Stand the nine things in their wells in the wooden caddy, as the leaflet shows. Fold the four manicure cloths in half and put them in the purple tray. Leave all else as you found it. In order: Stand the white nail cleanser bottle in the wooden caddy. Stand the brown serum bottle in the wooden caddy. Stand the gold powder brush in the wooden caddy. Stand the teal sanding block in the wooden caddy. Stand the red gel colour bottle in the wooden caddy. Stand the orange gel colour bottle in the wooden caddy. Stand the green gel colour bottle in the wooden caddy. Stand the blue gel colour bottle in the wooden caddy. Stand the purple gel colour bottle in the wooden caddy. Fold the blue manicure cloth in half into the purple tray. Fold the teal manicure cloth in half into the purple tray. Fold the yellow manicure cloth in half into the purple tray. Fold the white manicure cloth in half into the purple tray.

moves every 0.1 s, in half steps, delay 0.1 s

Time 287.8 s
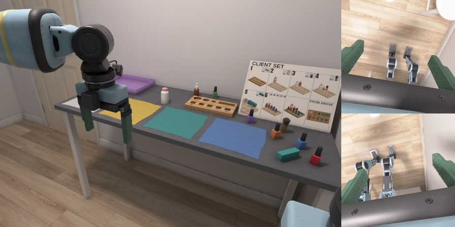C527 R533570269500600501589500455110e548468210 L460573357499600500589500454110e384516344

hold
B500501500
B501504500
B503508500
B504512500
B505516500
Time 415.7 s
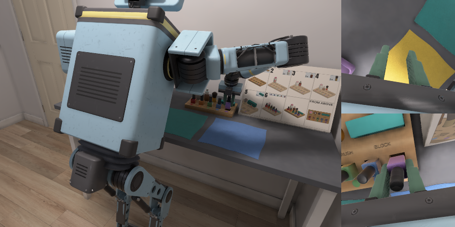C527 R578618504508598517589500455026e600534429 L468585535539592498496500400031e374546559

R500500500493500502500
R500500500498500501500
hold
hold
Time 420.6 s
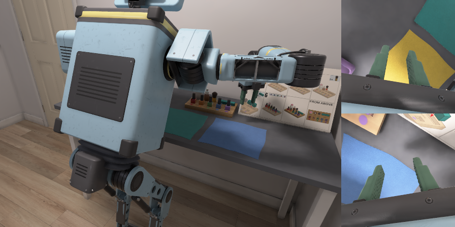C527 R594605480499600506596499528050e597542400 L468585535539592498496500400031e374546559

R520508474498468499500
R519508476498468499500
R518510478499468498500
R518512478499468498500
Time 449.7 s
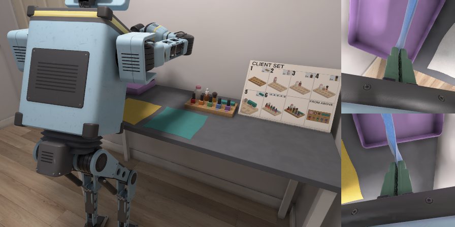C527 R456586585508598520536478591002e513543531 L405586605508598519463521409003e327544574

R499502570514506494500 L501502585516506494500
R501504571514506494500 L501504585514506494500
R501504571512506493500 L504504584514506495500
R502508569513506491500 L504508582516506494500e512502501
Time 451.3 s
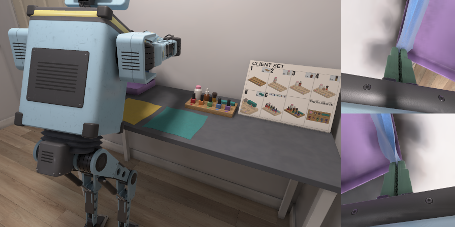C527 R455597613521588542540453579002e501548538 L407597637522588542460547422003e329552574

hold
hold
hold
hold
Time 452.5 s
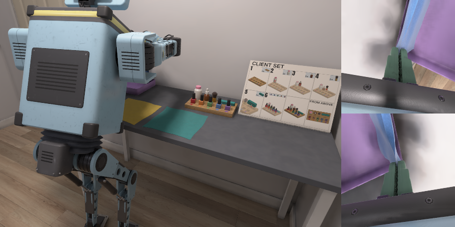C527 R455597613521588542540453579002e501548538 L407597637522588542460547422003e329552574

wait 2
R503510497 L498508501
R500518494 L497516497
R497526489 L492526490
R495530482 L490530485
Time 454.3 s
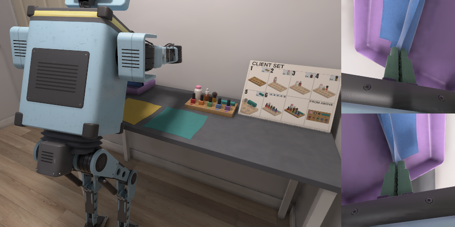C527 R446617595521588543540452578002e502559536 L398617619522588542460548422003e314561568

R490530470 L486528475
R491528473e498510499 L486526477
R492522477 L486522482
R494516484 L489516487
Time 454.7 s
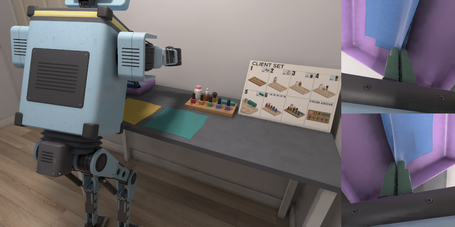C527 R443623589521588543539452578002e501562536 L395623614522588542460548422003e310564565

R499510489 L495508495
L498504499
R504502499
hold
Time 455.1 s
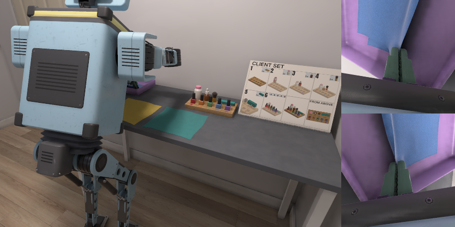C527 R442624588521588543539452579002e501563536 L394624612522588542460548422003e309564565

hold
R503502497 L496502501502500501500
R500504492502502499500 L495502496
R497504487 L492504492504498499500
R496504484503500497500 L491504487
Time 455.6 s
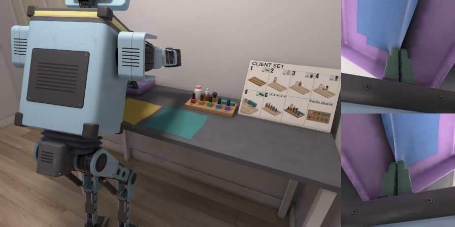C527 R442625587521587544540451578002e501563536 L394625611522588543460548422003e309565565

R497504482504500495500 L489504487504498499500
R497506482 L489504487505498497500
R498504485503500497500 L492504490
R499504489 L493502494504500499500
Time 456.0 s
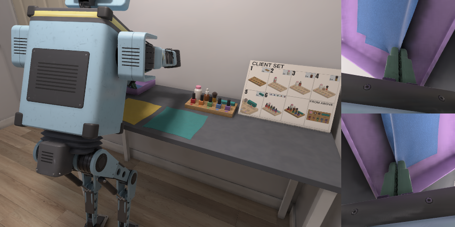C527 R440625583523586546539449577002e500564536 L392626607524586545461551423003e305565562

hold
R503502497 L497502503
hold
hold
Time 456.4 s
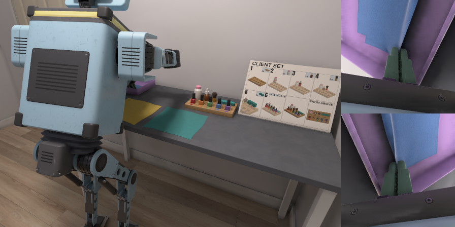C527 R439626582523585547538448576002e500565536 L391626606524585546461552424003e304566561

R506500502501502498514 L498498506500498500514
L500498506
R503498505 L504496507
R503496505 L505496505
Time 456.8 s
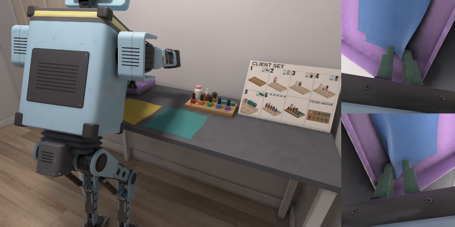C527 R440625582524585547539447576016e500565536 L391625607524585546461552424017e304566562

R501494502 L501494502
R500494500 L500492500
R499490498 L499490496e498488501
R496484493 L496486493
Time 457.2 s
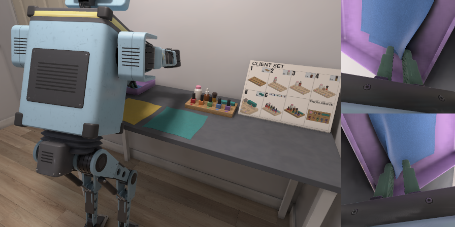C527 R440624582524585547539447576016e500564536 L391624607524585546461552424017e304564562

R494482490 L494482490
R495480488 L495480488
R495476488 L495476488
R497472489498500501500 L494472490
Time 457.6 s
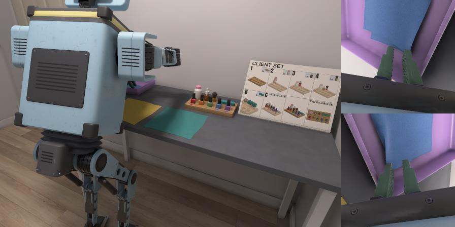C527 R439620580524585547539447576016e500562536 L390620605524585547461552424017e303563561

R500466494493500504500 L497466497493500504500
R502460499486500506500e510472501 L497460503488500507500
R508454502483500508500 L498454506483500508500
R508448502481500509500 L496448505478500511500
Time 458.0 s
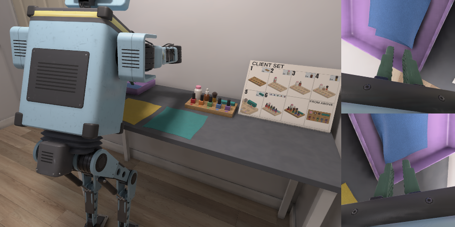C527 R439612579521589541540454579016e502558536 L389612605521589541460546421017e303559562

R508446500478500511500 L496444505478500511500
R508448500478500511500 L496446507478500511500
R506454502483500508500 L496454505483500510500
R506464502488500507500 L499464504488500507500
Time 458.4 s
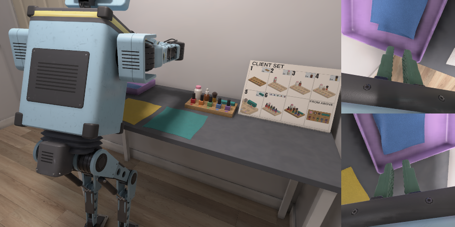C527 R441599579513596525543472586016e505552535 L388599606513596525456528415017e308551566

R504480501493500504500 L499482502493500504500
L499494502
hold
hold
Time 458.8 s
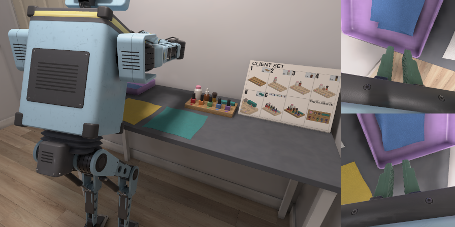C527 R442597579511597522544475587016e506551535 L388597607511597522456525414017e310550567

B500499499
B498497496
B494492490
B490485483
B486479476
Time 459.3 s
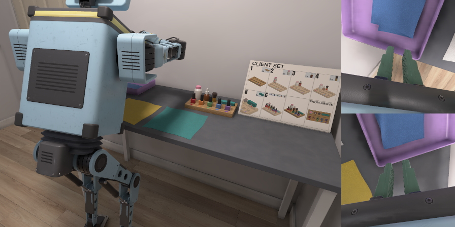C527 R444597578511597522545475586016e508551532 L391597606512597522455525414017e313550567

B483475471
B481472466
B478469462
B477467460
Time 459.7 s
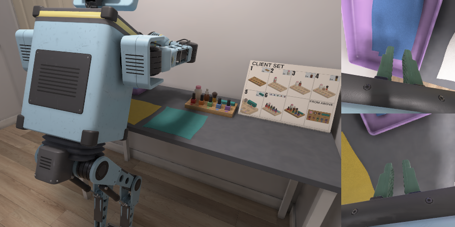C527 R465597562513597521553475581016e526551507 L415597595514597521446525419017e336550564

B476466459
L501500498 B476466459
B477467460
B479470463
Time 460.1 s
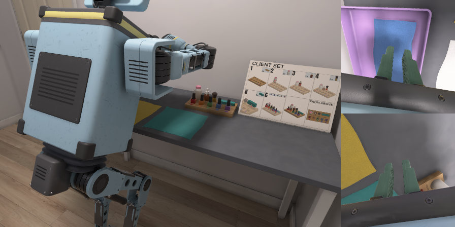C527 R489597539516597519563475574016e542551477 L443597578516597519437525427017e361550557

B481473467
B484477472
B488482479
B492488485
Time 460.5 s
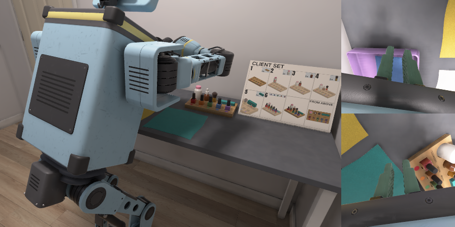C527 R503597521517597518569475568016e549551459 L461597564518597517430525433017e375550552

B496494492
hold
hold
hold
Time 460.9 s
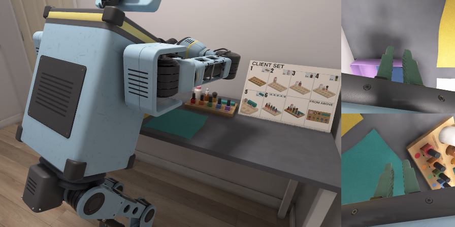C527 R508597515518597517571475566016e552551452 L467597559518597517428525435017e380550550

hold
hold
R509504484498496501534 L503504480498496501534
R519508468497494503500 L507508458497494503500
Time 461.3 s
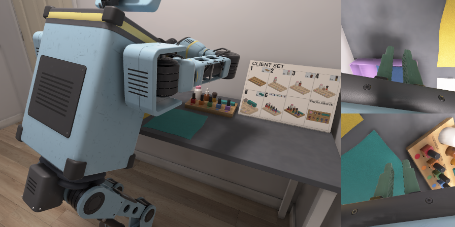C527 R507597516518597517571475566016e552551452 L467597560518597517429525435017e380550550

R530510450495490505500 L513510437495492505500
R536512437493488504500 L517512422493488504500
R539514434492488506500 L517514417492486506500
R539514434492488506500 L515514417492486506500
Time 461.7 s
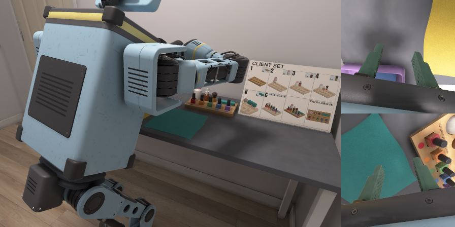C527 R513599506514598515567480571050e559553443 L469599547515598514433520429051e385551551

R539514434490486506500 L517514415492486506500
R537514433490486506500 L517514415492488506500e552504498
R539514434492488506500 L517514417492488506500
R539512434492488506500e529498425 L517512417492486506500
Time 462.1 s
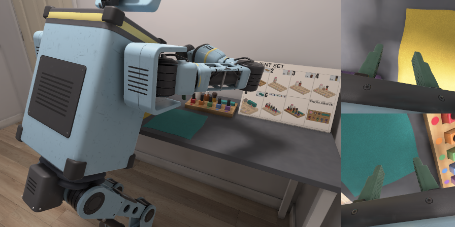C527 R522602491509599510560487579050e568555428 L473602529509599510440513421051e396553550

R539514434492486506500e522496427 L515514415492486506500
R539514434493486504500 L515514415490488506500
R539514434492488506500 L517514415490488506500
R538512438492488506500 L515512421492488506500
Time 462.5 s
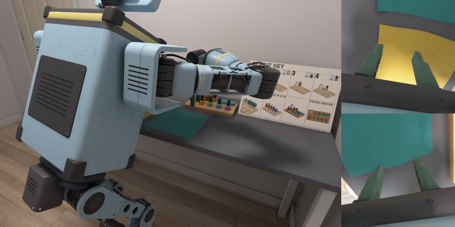C527 R531605476504600505552494585050e573555411 L476605510504600505448506415051e409555548

R530510450493490504500 L513510437495490505500
R520506466495494503500 L508508457495492503500
R509502482 L504504478
hold
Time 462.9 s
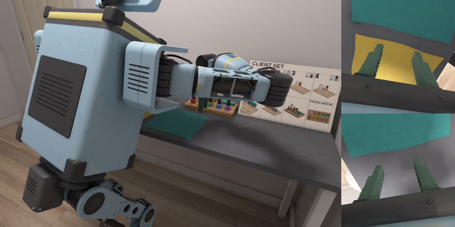C527 R538607465500600500546500589050e575555398 L479607496500600501454500411051e419559545

hold
hold
L500500500
R499502502500498500496 L500502500500500500496
R497512503 L503512497
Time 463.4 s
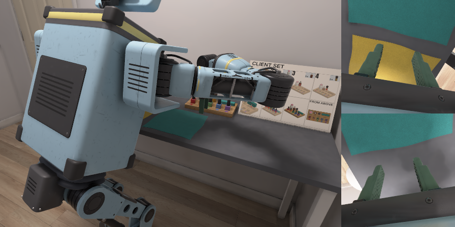C527 R538607465500600500546500589050e575555397 L479607495500600500455500411051e420559544

R495524505 L507522496
R492536508 L514536494
R489544511 L517544492
R489548511 L517548492
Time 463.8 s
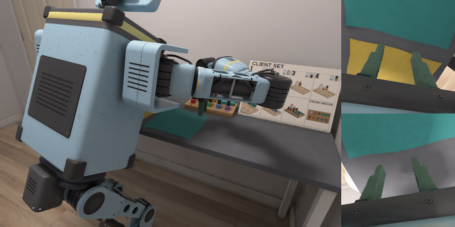C527 R537612466500600500545500589046e575558398 L481612494500600500455500411047e421562543

R489548509e496516515 L517548492e513520489
R489548509 L514550494e511518491
R492546508 L512548495
R495538503 L505538495
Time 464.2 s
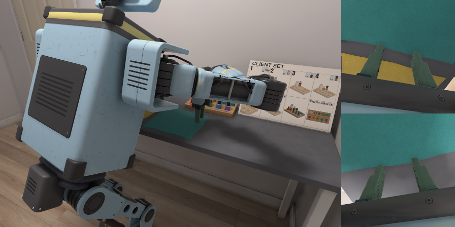C527 R534624468500600500545500589046e573563402 L485624493499600500455500411047e424568540

R498526501 L502526499
R500514500 L500516500
R500508500 L500508500
R500506500 L500504500
